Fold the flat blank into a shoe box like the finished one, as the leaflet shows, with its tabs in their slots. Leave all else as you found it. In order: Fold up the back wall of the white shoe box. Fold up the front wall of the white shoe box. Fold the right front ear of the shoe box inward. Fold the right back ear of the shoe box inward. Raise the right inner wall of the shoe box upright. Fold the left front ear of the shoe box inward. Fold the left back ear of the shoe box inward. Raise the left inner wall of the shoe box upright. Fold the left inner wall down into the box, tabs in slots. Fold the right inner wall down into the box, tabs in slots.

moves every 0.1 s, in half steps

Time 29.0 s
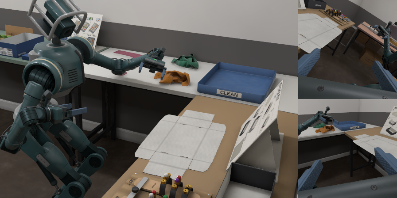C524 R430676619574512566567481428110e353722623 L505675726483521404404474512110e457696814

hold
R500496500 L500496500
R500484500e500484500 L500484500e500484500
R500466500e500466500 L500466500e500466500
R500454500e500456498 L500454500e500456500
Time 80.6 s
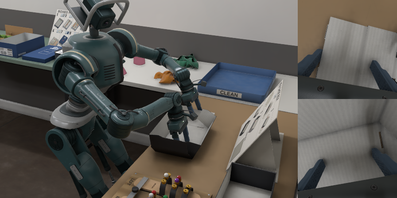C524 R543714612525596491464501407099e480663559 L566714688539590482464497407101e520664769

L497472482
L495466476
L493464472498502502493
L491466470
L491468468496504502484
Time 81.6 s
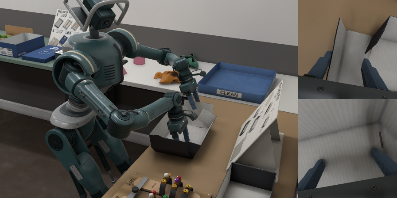C524 R543714612526596491464501407099e480663559 L562698679538590481463496407059e527662762

L506514500504500502478
L506520504504498502500
L506522504504498502478
L506522506504498504500
L506522504504500504480
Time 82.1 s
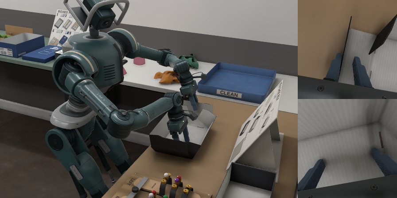C524 R543714612526596491464501407099e480663559 L563702681537592484464498407023e526663762

L506522504504500502500
L506522504504498502500
L506514502
hold
hold
hold
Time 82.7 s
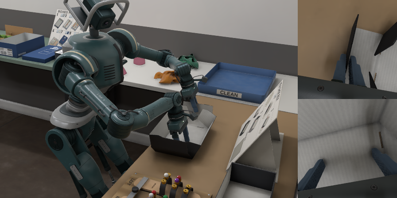C524 R543714612526596491464501407099e480663559 L564705682536592486465500406008e526664761

hold
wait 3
L504502498502500500497
hold
L502504496500500502497
hold
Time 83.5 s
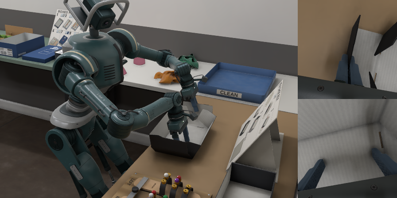C524 R543714612526596491464501407099e480663559 L564705682536592487465500406002e526664761

L502498496
L502488496500500502506
L502476492
L499464488
L495456478
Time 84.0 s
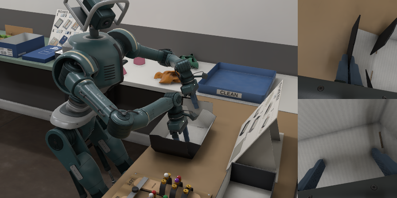C524 R543714612526596491464501407099e480663559 L563699681536592487465500406001e528663760

L491454468
L488456457500500502500
L482458443502498500500
L479468433506496498500e540490420
L475482427508494496500e542472414
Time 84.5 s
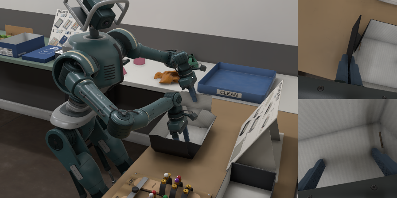C524 R543714612526596491464501407099e480663559 L559687669537592492466505406002e537660745

L475494427510494496500e538462412
L481508437512492497500e529458421
L486512451510492496500e519466433
L491514466504496498506e510480460
L497512480e503490478
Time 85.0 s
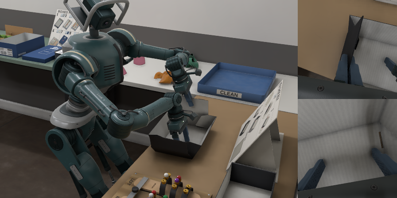C524 R543714612526596491464501407099e480663559 L553686655541591502470516406002e544651726

L502508490e500496490
L504506496
hold
hold
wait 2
L510502510496498502540e501486524
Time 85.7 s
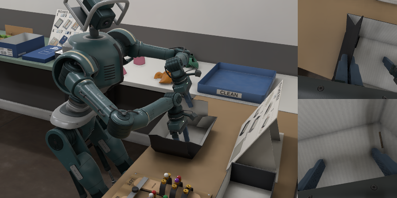C524 R543714612526596491464501407099e480663559 L553686654541591502470515406002e545650725

L515496525492500504540e498476544
L520490541486504505540e491480578
R498534498500498504500 L522482545482508507540
R496514498500488504500 L518460537486506507540
R494490496498478504500 L515442525492502506500
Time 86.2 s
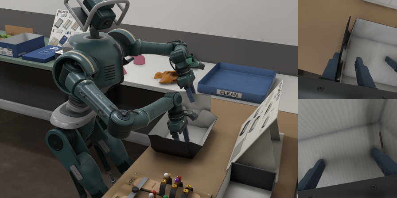C524 R543714612525596492466501406100e480663559 L557681663536593489466502406038e542645743

R492458496498468504500 L519446531496502502500
R494426498498464502500 L526462545
R494418498498462502500e499448480 L534488558
R494424498500464504500 L537508560
R494432494500464504500 L539514564
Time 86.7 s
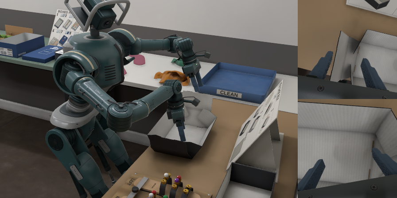C524 R541697610524597498498499400100e479652554 L564673676535593487465500406060e536642755

R492440492500464502500 L541516566
R491460488500464502500 L539514566
R489478483498464502500 L537514562
R489490481498464502500 L534512552
R489496479500464504500 L526510541
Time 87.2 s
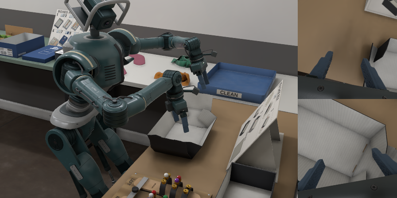C524 R538687607522597505533498406100e475647549 L574677693535593487465500406060e527642768

R487500477500464504500 L513506523
R487502477500464502503
R487502475498464502500
R487502475498464502500
R487502477500466502500
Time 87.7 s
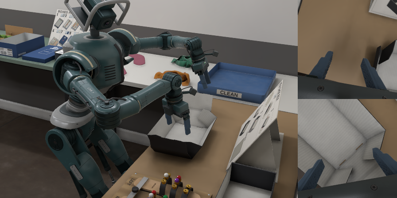C524 R534687600517598511564498423103e469646545 L576677696535593487465500406060e526642770

R487504477500466502500
R487502477498464502500
R487502477498464502500
R487502477500464504500
R487502475498466504500
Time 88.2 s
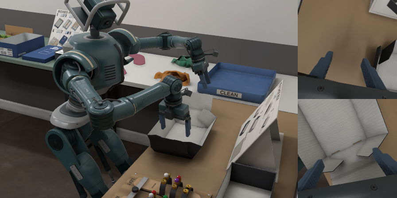C524 R531687594510598516586499449103e465646542 L576677696535593487465500406060e526642770

R489502479498470502500
R491502486500476500500
hold
R498500498
R500500500
hold
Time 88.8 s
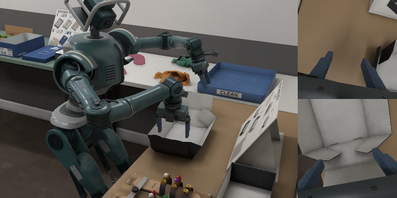C524 R529687591507598516593500464103e463646541 L576677696535593487465500406060e526642770

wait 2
R500500500500498500500 L500500502
R498498502 L498498502
hold
L498500500
hold
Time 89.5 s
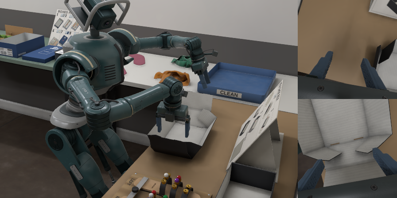C524 R529687591506598517594500465103e463646541 L575677696535593487465500406060e525642770

hold
L493508488
R500502500500500500507 L485516477
R498510496500502500500 L487532479
R496518496 L492544490
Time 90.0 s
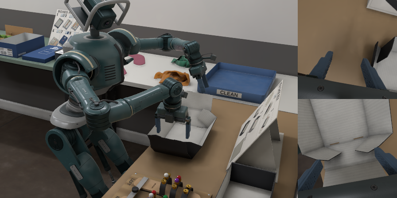C524 R529689590507598516593500464110e462646541 L573682692535593487465500406060e527643769

R496522498500502502500 L496548498
R498524500 L498548498
R500522500500500500500 L496530492
R500520500 L495508482
R500514498 L489492472
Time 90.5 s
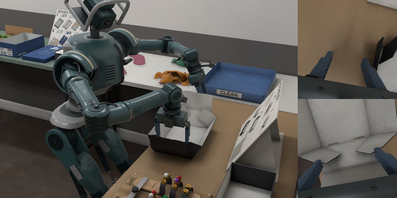C524 R528693590506598517593500464109e461648541 L572690689535593487465500406060e527647768

R500518502 L486484463
R500518506 L480486445e530500461
R501518512500500500497 L475492431e536500448
R505516520 L473492429
R507516526498498500500 L477490437
